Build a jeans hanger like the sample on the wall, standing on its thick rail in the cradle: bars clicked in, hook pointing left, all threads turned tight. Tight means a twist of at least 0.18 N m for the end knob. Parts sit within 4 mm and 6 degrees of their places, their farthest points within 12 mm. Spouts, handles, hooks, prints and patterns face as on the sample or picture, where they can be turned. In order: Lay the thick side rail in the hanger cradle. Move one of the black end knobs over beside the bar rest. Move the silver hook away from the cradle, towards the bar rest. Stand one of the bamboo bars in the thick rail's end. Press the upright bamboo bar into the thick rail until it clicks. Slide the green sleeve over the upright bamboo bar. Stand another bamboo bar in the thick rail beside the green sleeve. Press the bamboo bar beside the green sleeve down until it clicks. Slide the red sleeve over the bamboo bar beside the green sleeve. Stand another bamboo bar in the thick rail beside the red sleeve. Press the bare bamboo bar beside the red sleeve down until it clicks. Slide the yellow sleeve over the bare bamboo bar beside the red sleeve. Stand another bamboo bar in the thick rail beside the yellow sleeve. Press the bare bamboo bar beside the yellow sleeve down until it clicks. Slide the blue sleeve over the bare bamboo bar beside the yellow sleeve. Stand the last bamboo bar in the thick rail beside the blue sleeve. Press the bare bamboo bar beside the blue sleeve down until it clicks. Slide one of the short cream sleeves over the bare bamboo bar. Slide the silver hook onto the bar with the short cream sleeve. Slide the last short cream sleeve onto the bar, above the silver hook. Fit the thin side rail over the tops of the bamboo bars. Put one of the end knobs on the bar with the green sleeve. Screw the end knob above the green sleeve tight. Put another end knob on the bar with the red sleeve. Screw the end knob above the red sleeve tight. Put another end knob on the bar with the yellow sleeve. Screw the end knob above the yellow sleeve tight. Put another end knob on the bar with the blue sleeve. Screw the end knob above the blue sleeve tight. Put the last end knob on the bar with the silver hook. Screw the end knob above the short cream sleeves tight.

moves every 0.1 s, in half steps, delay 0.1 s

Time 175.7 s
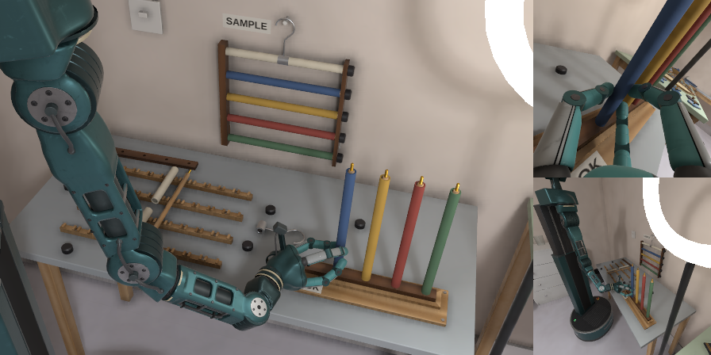C540 R545737470593500538538501407023t500478656i515509653m484510653e450692427

Rt500499499i501501500m499500500
Rt500499499i502501500m498501500
Rt500499500i502501500m498501500
Rt500495499i505503500m495503500
Rt500492498i510506500m491505500
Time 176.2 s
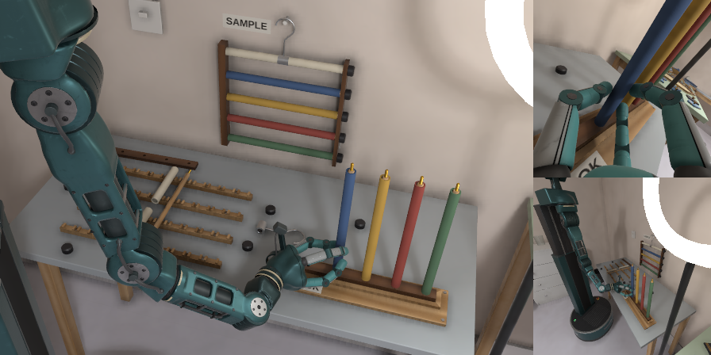C540 R545737470593500538538501407030t500474655i519511653m481511653e450692427

Rt500495498i508504500m493504500
Rt500499499i504502500m497502500
Rt500502499
hold
R498500501
R489500496
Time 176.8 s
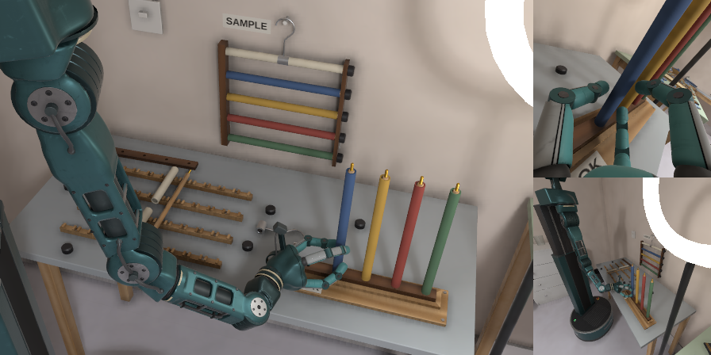C540 R545737470593500538538501407042t500471653i525515653m475514653e450692427

R478500491
R461500484
R445498480498498501500
R428492494489488510500
R418484510479478521500
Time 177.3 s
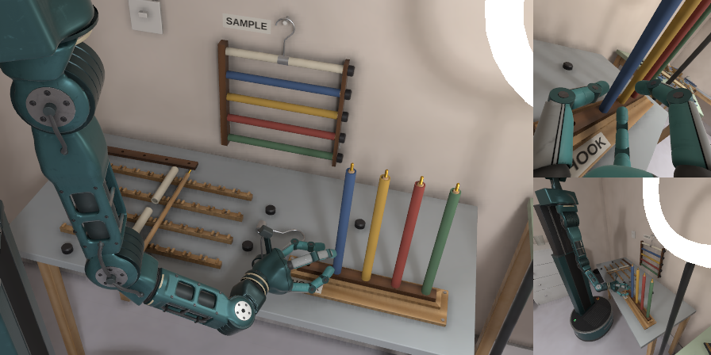C540 R534736467591504541541499409042t500471653i525515653m475514653e436693426

R411482533466468535500
R412484553455460545500
R412490562451458549500
R412494560451462549500
R406496554453468544500
